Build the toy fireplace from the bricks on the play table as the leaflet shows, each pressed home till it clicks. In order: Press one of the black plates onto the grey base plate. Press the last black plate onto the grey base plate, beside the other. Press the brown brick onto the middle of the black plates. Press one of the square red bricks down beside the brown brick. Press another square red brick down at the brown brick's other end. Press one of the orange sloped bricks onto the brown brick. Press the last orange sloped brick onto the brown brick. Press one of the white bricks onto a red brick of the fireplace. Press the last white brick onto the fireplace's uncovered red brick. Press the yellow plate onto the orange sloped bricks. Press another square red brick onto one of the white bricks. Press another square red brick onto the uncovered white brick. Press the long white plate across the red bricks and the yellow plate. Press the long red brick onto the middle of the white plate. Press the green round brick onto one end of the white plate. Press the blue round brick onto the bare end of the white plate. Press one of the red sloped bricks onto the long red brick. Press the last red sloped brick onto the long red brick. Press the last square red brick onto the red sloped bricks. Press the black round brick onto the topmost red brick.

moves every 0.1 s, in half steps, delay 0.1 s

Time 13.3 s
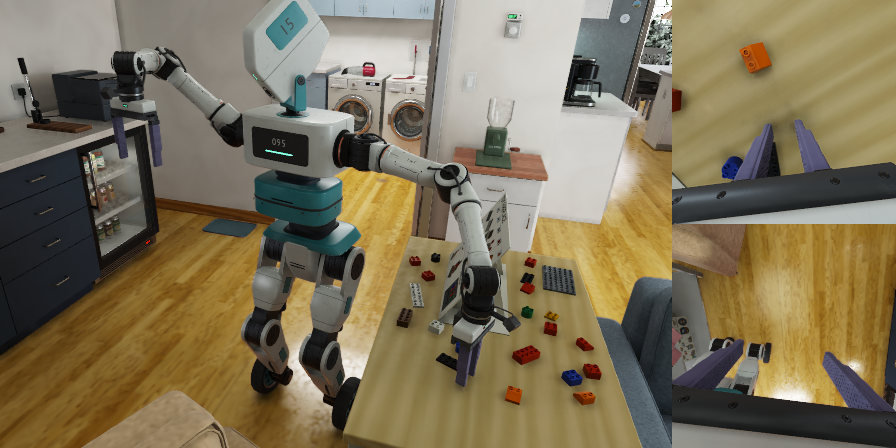C525 R366610587500600500412500548128e365550662 L586703475500600500436500423035e582605543

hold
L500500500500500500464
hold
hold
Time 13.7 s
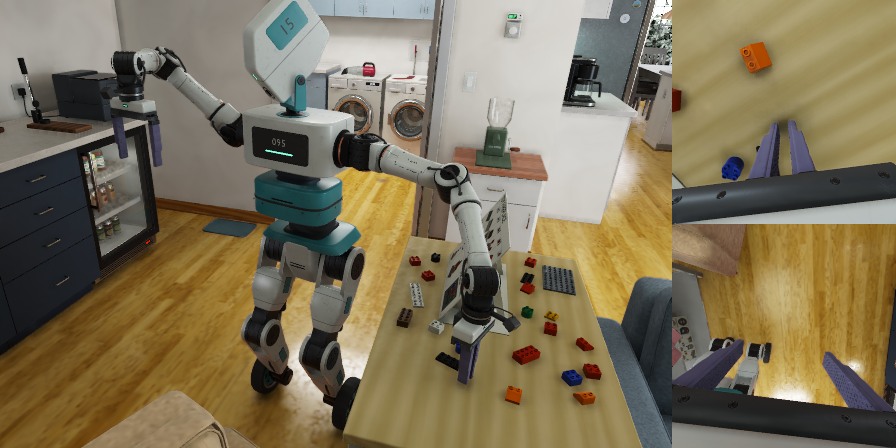C525 R366610587500600500412500548128e365550662 L587704475500600500436500423004e582605544

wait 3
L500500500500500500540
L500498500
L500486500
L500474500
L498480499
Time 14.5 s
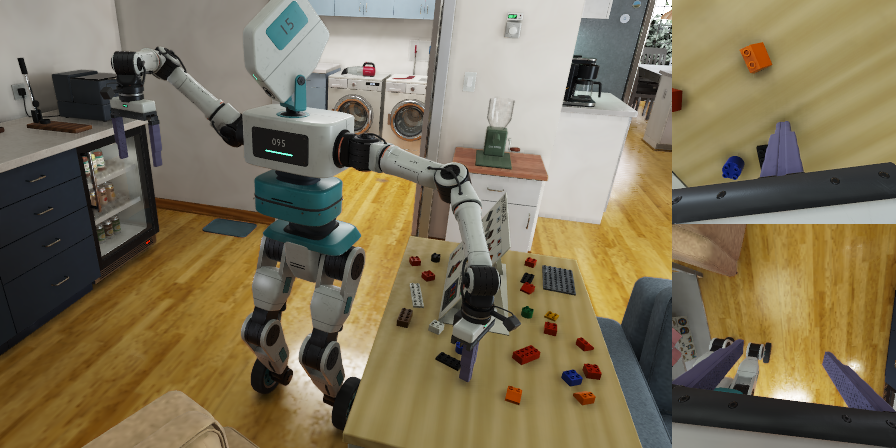C525 R366610587500600500412500548128e365550662 L587701475500600500436500423014e583604544

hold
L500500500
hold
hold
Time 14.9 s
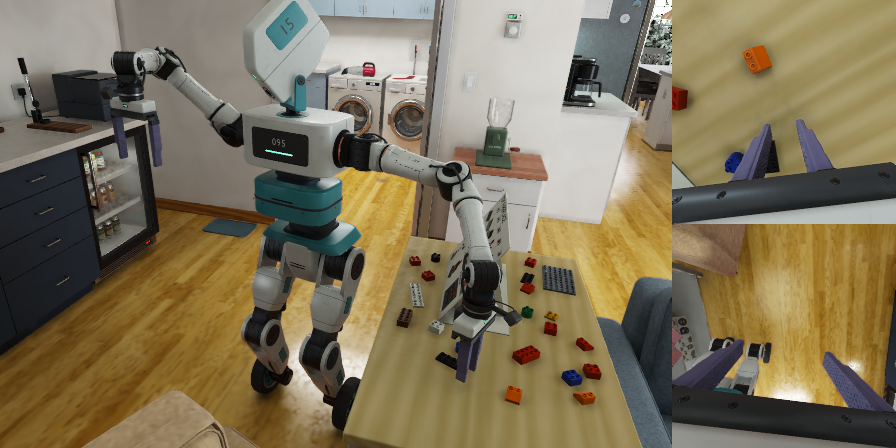C525 R366610587500600500412500548128e365550662 L586700475500600500436500423040e583603545

hold
L497478512
L491460527
L480474556
L474502578500502500500
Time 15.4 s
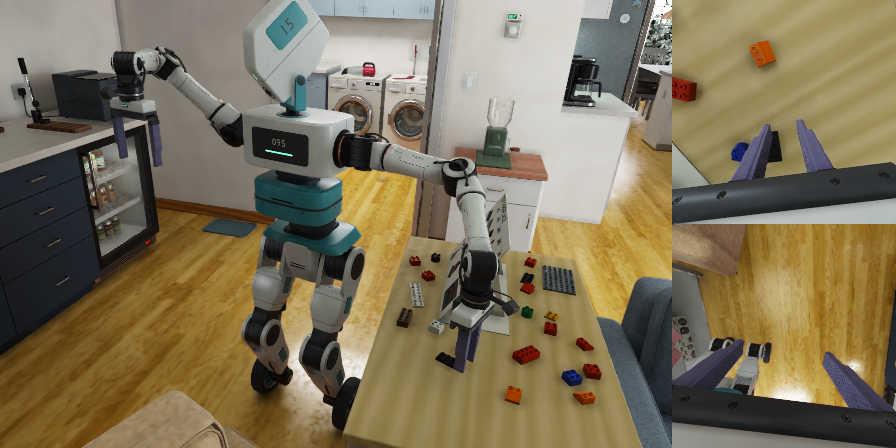C525 R366610587500600500412500548128e365550662 L584694482500600500436500423040e590603553

L478524566
L487532541
L493524519
hold
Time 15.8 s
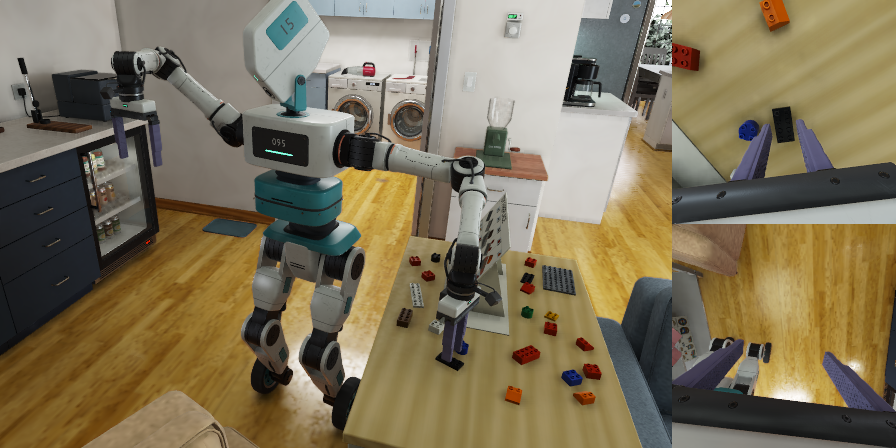C525 R366610587500600500412500548128e365550662 L581699492501600500435500424040e595604560

hold
hold
L500510500
L500520500502500501496
L500518500
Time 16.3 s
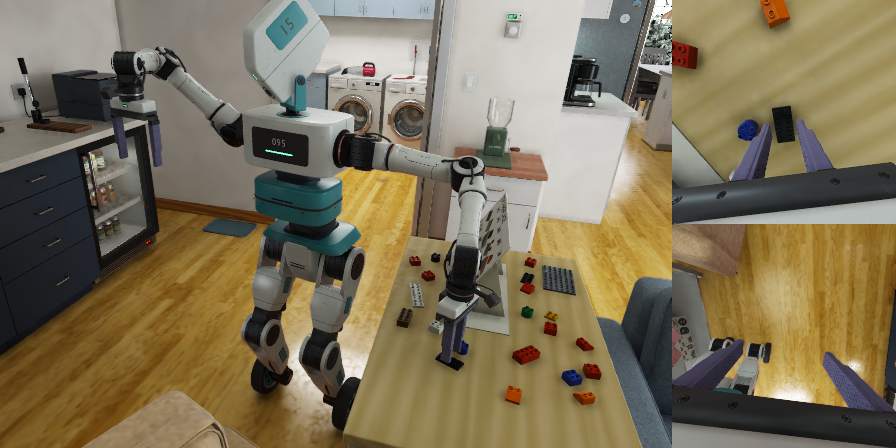C525 R366610587500600500412500548128e365550662 L581701492500600500435500424040e594604559

L500512500
L500506500
hold
hold
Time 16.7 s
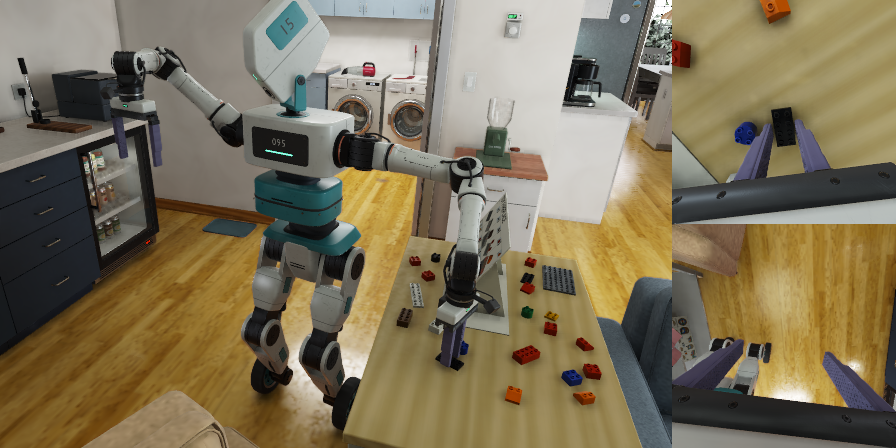C525 R366610587500600500412500548128e365550662 L581703492500600501435500424036e594604558

L500500500500500500464
hold
hold
hold
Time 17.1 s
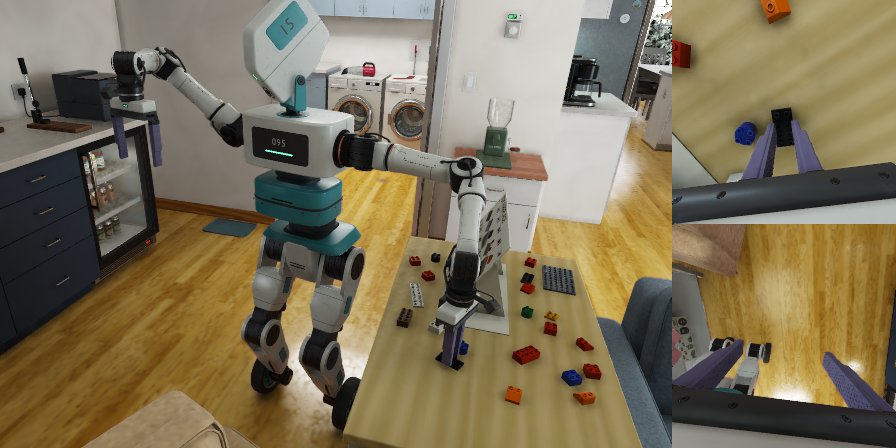C525 R366610587500600500412500548128e365550662 L581703492500600501435500424025e594604558

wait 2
L505478499
L513454498
L525436497
L537424492
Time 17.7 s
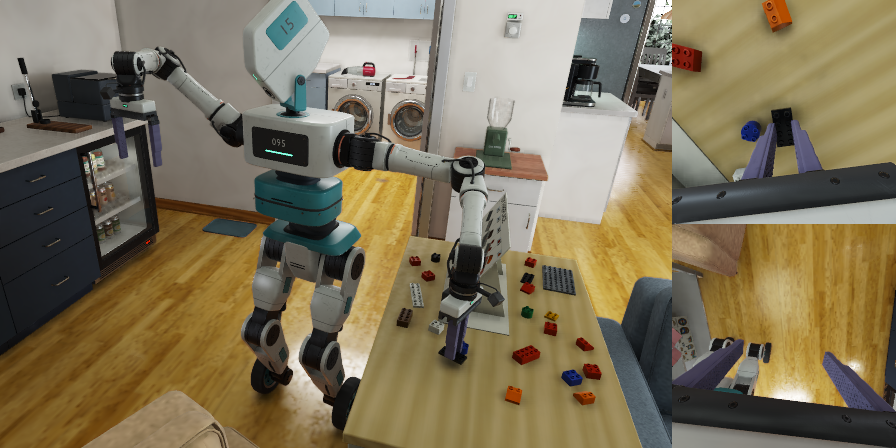C525 R366610587500600500412500548128e365550662 L583697492500600500435500424025e595604561

L548422490
L553424490500500500500
L556426489
L556428489
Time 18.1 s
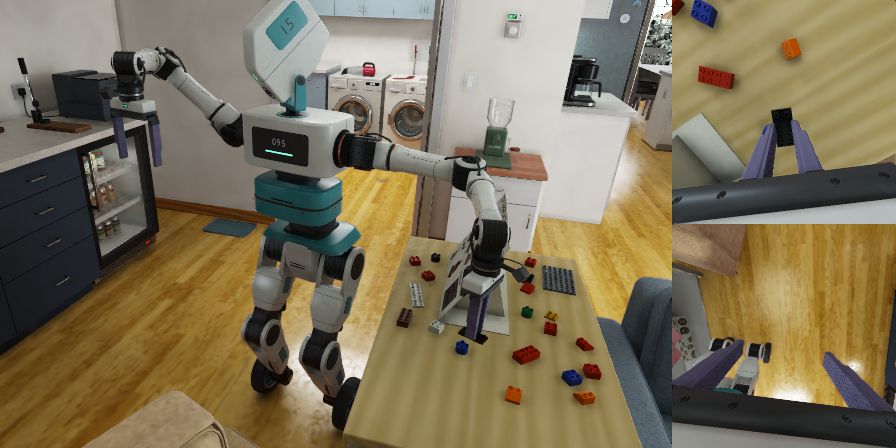C525 R366610587500600500412500548128e365550662 L594680489499600500435499424025e597605564

L554430488
L551436489
L540448492
L527464493
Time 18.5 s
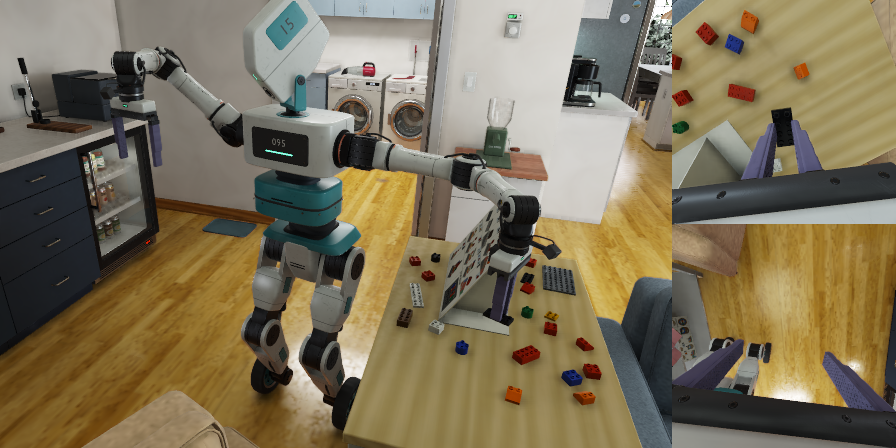C525 R366610587500600500412500548128e365550662 L606663487499600500435499424025e595603561

L515482498
hold
hold
hold
B497500495
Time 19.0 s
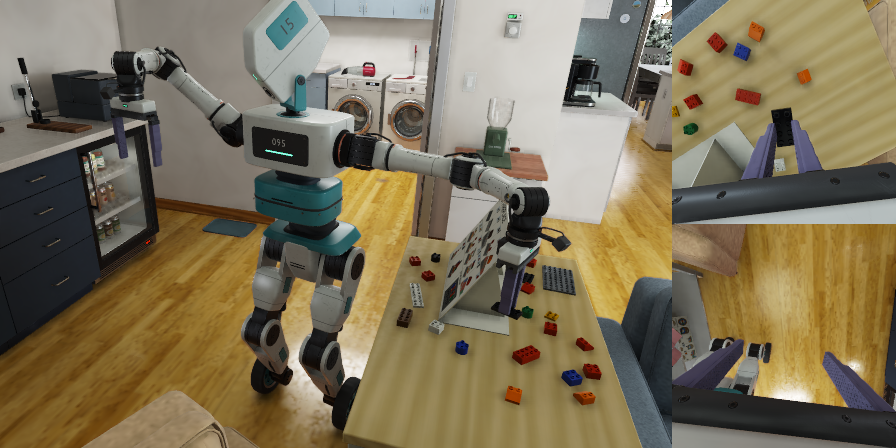C525 R366610587500600500412500548128e365550662 L608661487500600500435500424025e595602560

B488500482
L498498499 B477501464
R500498507 B468501449
L499498502 B464502443
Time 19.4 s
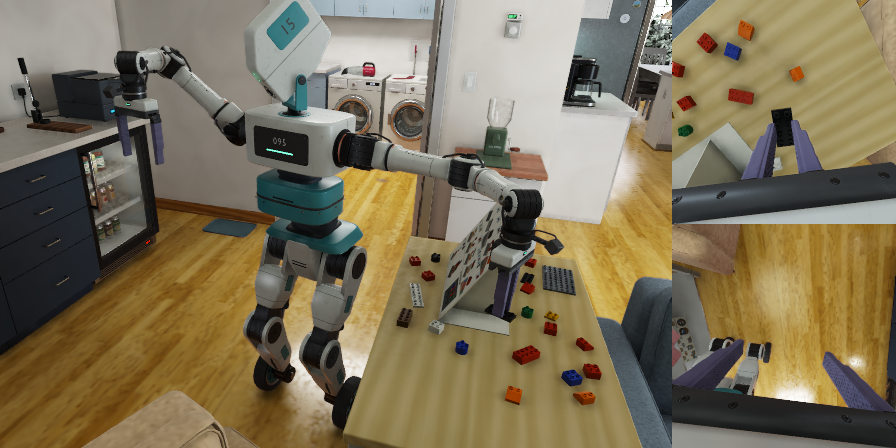C525 R366610602500600500416500555128e372550681 L599661483499600500430500429025e591602556

B466502447
B474501458
B485500475
L499502497 B496500494
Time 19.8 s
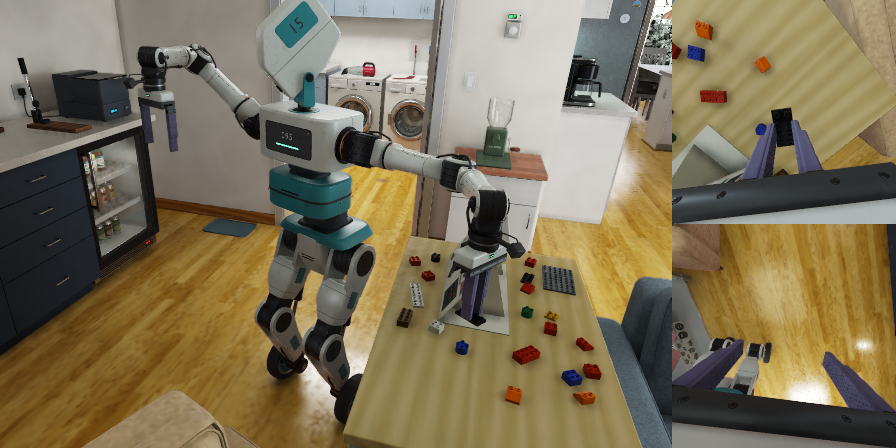C525 R369610631500600500425500566128e385551705 L582661479500600500420500440025e586602553

R499502495 L501502498 B501500511
B502500525
L503500502 B501500537
R503498499 L505500503 B500500548
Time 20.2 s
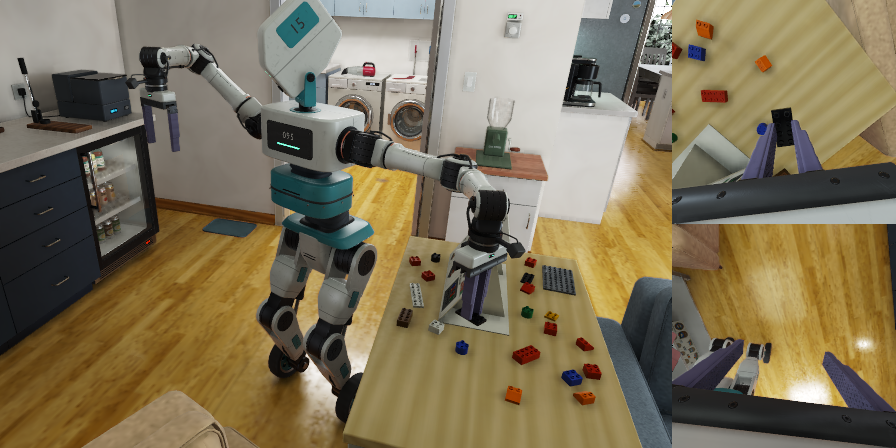C525 R370610627500600500423500564128e383550700 L588661482500600500422500438025e589602556

B499500557
R501500498 B499500565
L502500501 B500500570
B500500574
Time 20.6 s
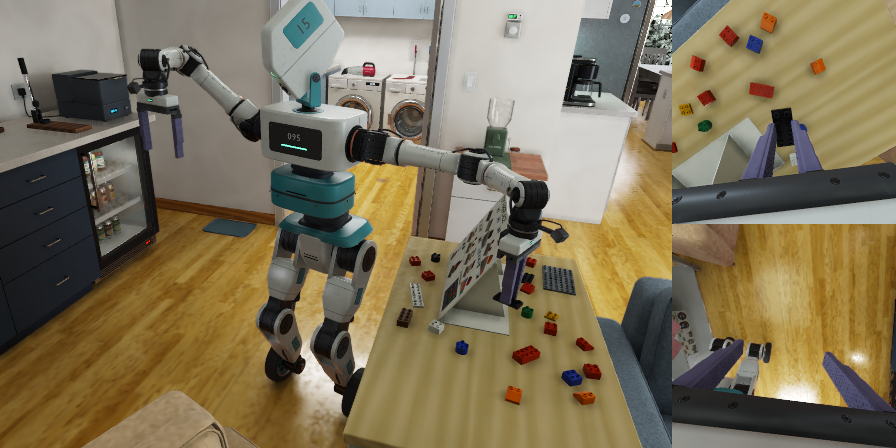C525 R378610603500600500412500548128e376550674 L621661504500600500436500424025e609602581

B500500575
R501500498 B500500574
B500500570
B500500563
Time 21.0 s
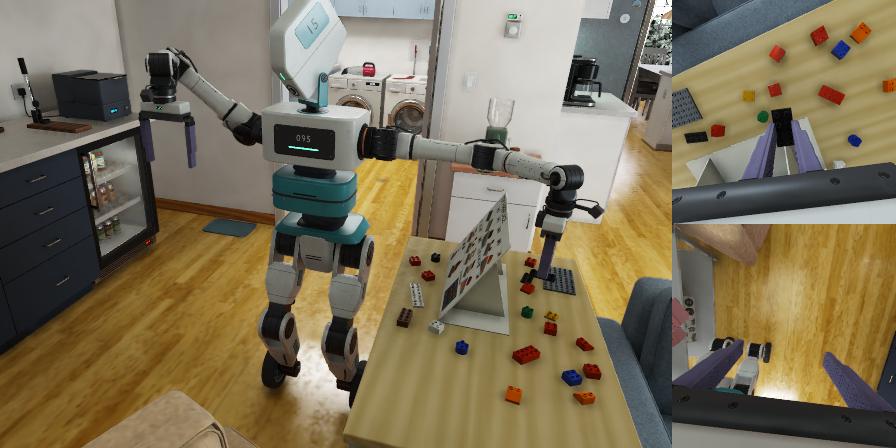C525 R391610581500600500404500529128e375550653 L649661533499600500452500412025e621602602

R499500502 B500500555
L498500499 B500500546
R497500501 B500500535
L499500497 B500500522
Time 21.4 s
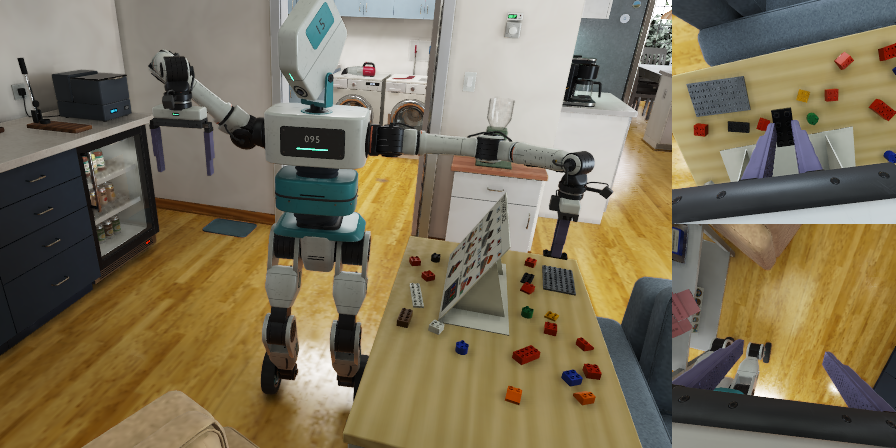C525 R406610564500600500401500512128e377550633 L668661562499600500468500405025e628602625

R497500501 B500500509
L498498496
hold
hold
